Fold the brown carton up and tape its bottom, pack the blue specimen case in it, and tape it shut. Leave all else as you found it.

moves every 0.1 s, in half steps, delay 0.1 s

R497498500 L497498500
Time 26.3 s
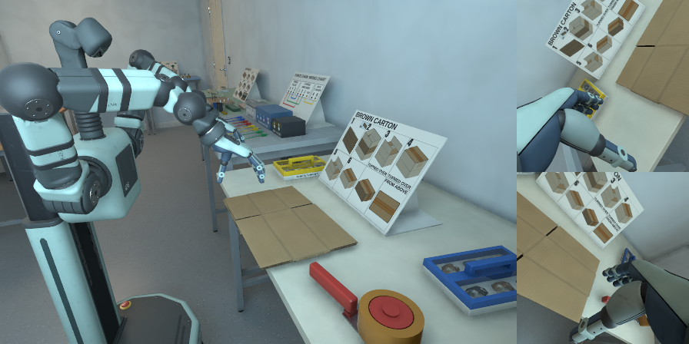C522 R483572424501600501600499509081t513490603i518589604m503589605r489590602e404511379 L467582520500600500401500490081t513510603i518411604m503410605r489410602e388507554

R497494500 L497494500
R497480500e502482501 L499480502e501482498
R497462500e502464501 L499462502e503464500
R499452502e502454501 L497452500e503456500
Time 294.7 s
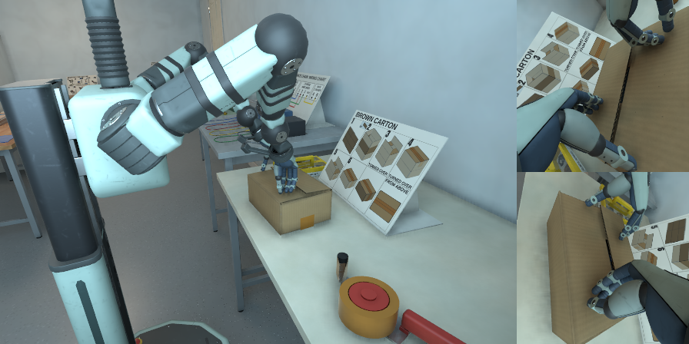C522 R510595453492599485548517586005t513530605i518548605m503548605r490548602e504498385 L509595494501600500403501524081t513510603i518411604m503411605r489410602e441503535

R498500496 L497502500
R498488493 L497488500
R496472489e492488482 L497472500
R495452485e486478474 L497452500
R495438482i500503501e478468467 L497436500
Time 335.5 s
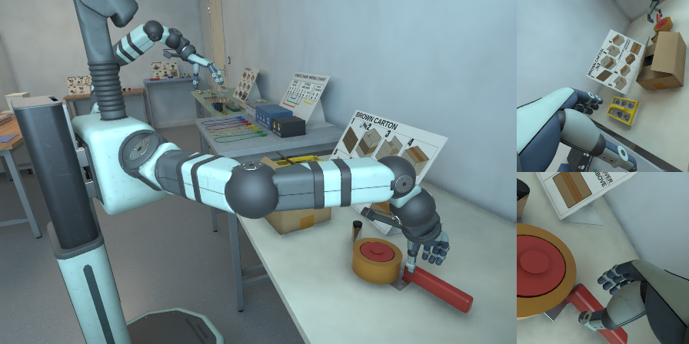C522 R576611382500600500583500556048t513509605i518569606m503570606r490570602e492551364 L448529551512599498403512520081t513510603i518410604m503410605r489410602e355508552

R497542500
R497528500
R497514500
hold
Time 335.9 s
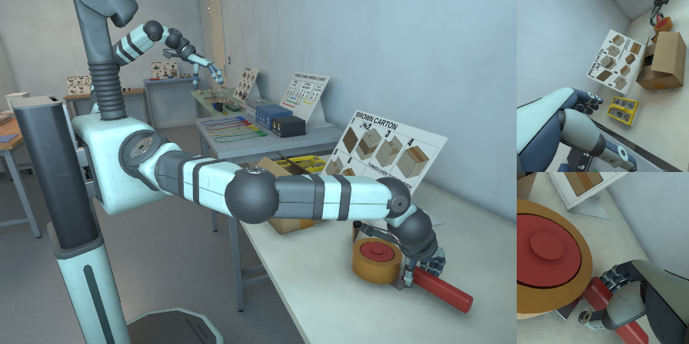C522 R576619382500600500583500556048t513509605i518569606m503570606r490570602e491554364 L448529551512599498403512520081t513510603i518410604m503410605r489410602e355508552

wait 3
R497498500
R497500500
R497502500
R497506500
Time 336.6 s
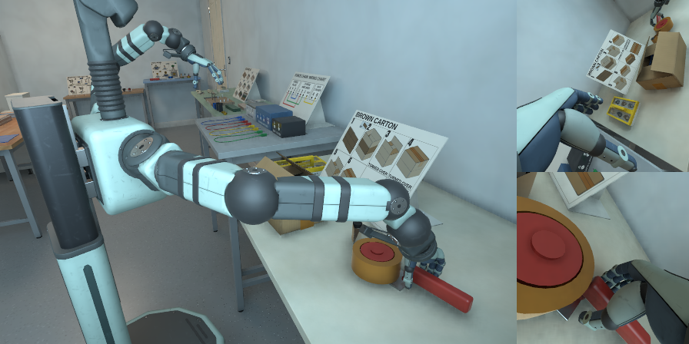C522 R576620382500600500583500556048t513509605i518569606m503570606r490570602e491554364 L448529551512599498403512520081t513510603i518410604m503410605r489410602e355508552

R497508500
R497510500
R497510500
R497506500
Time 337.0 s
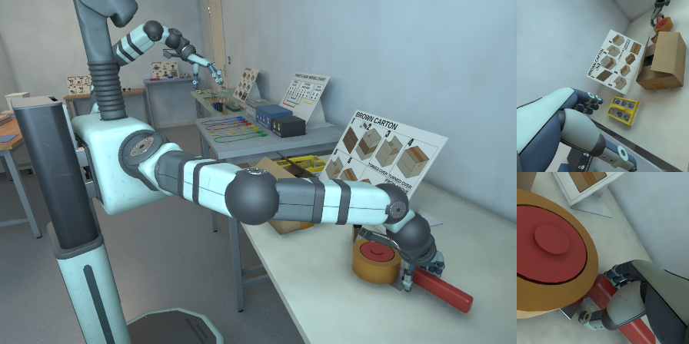C522 R576622382500600500583500556048t513509605i518569606m503570606r490570602e492554364 L448529551512599498403512520081t513510603i518410604m503410605r489410602e355508552

R497504500
R497498500
hold
hold
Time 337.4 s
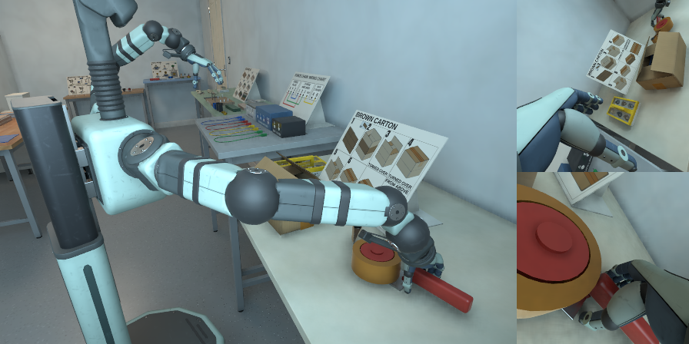C522 R576622382500600500583500556048t512509605i518569606m503570606r490570602e492554364 L448529552512599498403512520081t513510603i518410604m503410605r489410602e355508552

hold
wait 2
R499494502
R499492502t500501500i500499500m500498500r500498500
Rt500504500i500495500m500495500r500495500
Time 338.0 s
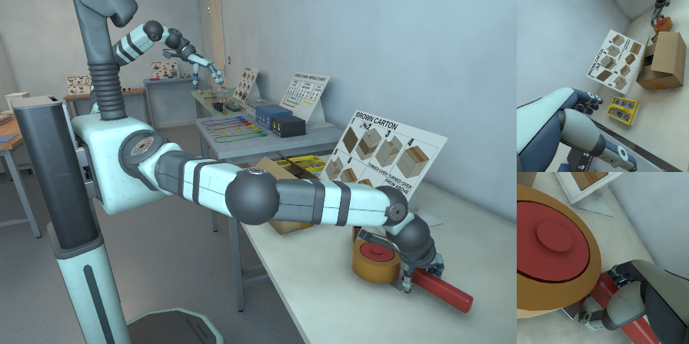C522 R576622382500600500583500556048t513509605i518569606m503570606r490570602e492554364 L448529551512599498403512520081t513510603i518410604m503410605r489410602e355508552

Rm500495500
Rt500504500i500495500m500494500r500495500
Rt500504500i500494500m500494500r500495500
Rt500504500i500494500m500494500r500495500
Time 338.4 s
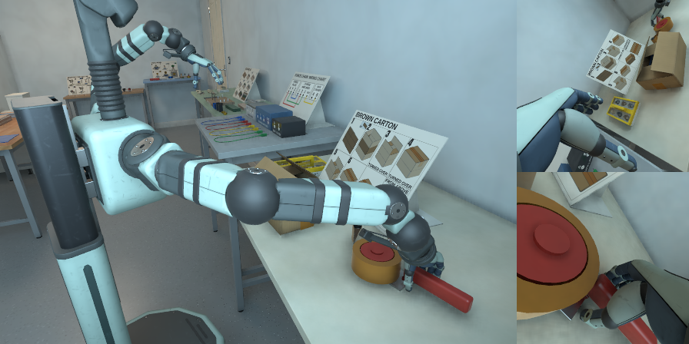C522 R576622383500600500583500556039t513513605i518565606m503564606r490565602e492554364 L448529551512599498403512520081t513510603i518410604m503410605r489410602e355508552

Rt500504500i500494500m500494500r500495500
Rt500505500i500494500m500494500r500495500
Rt500505500i500494500m500494500r500495500
Rt500505500i500494500m500494500r500495500
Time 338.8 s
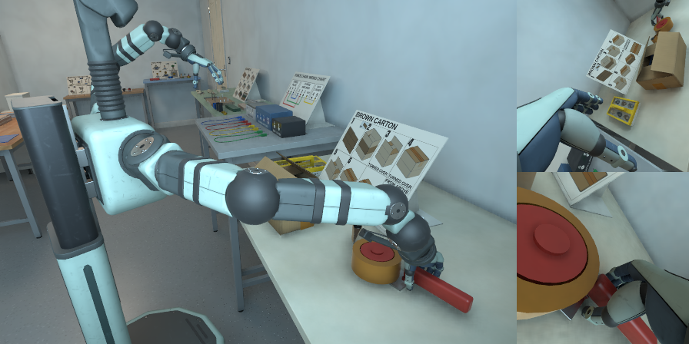C522 R576622383500600500583500556028t513517605i518557606m504557606r490559602e492554364 L448529551512599498403512520081t513510603i518410604m503410605r489410602e355508552

Rt500506500i500494500m500494500r500495500
Rt500506500i500499500m500494500r500495500
Rt500502499i500497499m500498499r500494500
Rt501513496i500491497m500496497r500492500
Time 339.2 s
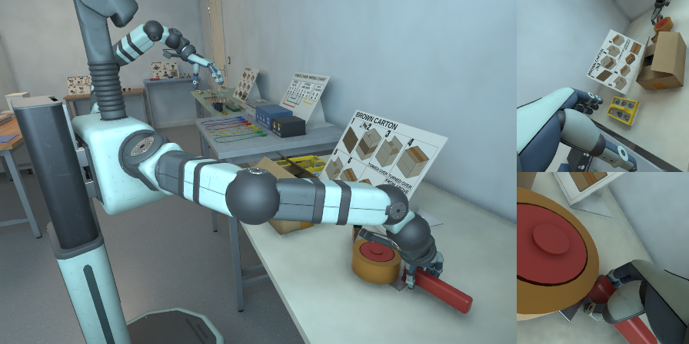C522 R576622383500600500583500556018t513522605i518553606m503551606r490553602e492554364 L448529551512599498403512520081t513510603i518410604m503410605r489410602e355508552

Rt502524491i499485495m500493496r500497499
Rt503532487i499483493m500491496r500495498
Rt503530487r500494497
Rt502518492i499485493m500495498r500497499
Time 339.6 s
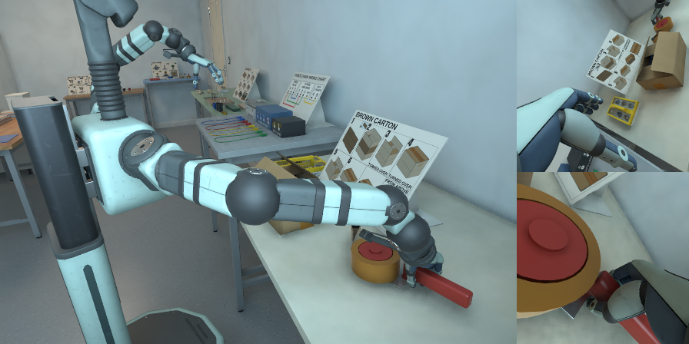C522 R576622383500600500583500556000t514533602i517547604m503546603r490548602e492554364 L448529551512599498403512520081t513510603i518410604m503410605r489410602e355508552

Rt501511495i499485493r500498500
Ri499484493m501497499
Rt501512494i499484493
Rt501514494m500497500r500498500
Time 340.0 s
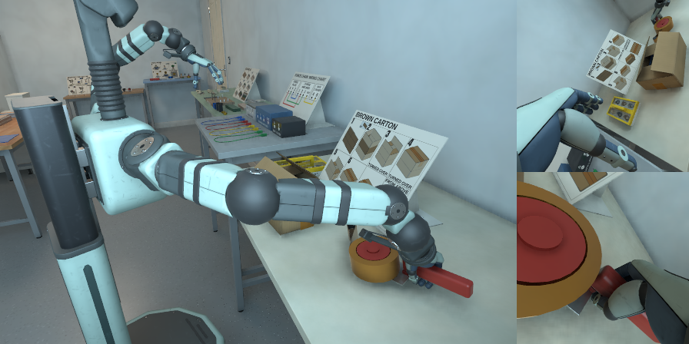C522 R576622383500600500583500556000t514538600i519544603m503541602r490545601e492554364 L448529551512599498403512520081t513510603i518410604m503410605r489410602e355508552

hold
R496494499t502515493i499484493m500497499
Rt502516493r500498499
Ri499483492
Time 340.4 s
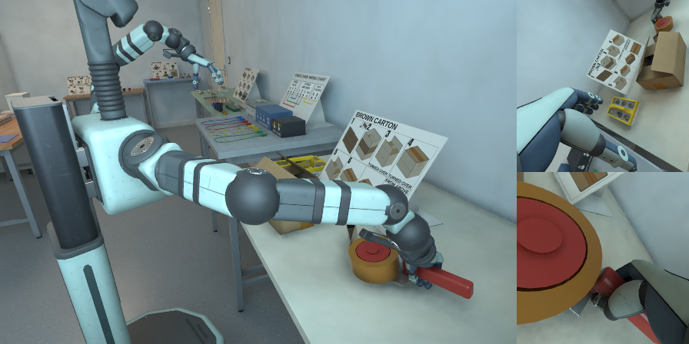C522 R576622382500600500583500556000t513537601i517544604m503540602r490543601e492554364 L448529551512599498403512520081t513510603i518410604m503410605r489410602e355508552

Rm500497499
Rt502518492
hold
R497484500i498483492r501499500
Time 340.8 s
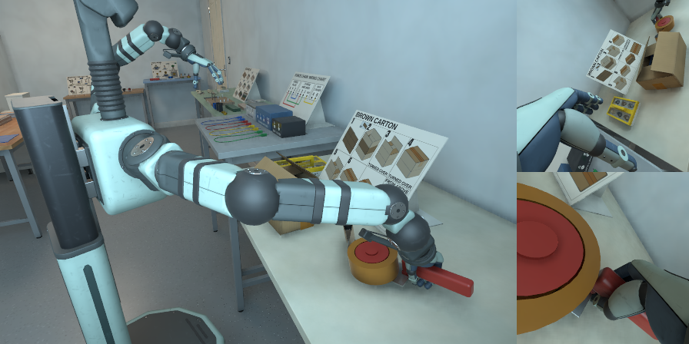C522 R576622382500600500583500556000t513536601i518543604m504539602r490542600e491554364 L448529551512599498403512520081t513510603i518410604m503410605r489410602e355508552

R497466500
R497442500
R497418497
R497402497
